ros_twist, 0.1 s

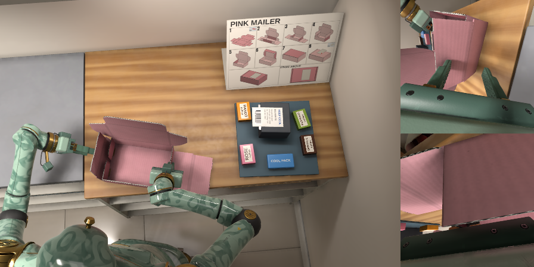R 457 -114 878, 63 0 -78, 1 100 0, 2. L 450 178 952, 5 -77 -63, 8 64 -77, 62. Base. Camera 132 -261 2306, 31 4 -95, 14 -99 1

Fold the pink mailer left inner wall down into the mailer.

right_twist: {linear: {x: 0.000, y: 0.000, z: 0.000}, angular: {x: 0.00, y: 0.00, z: 0.00}}
right_gripper: {position: 0.000}
left_twist: {linear: {x: 0.062, y: -0.156, z: -0.048}, angular: {x: 0.14, y: -0.58, z: 0.04}}
left_gripper: {position: 0.072}
cmd_vel: {linear: {x: 0.000, y: 0.000}, angular: {z: 0.00}}
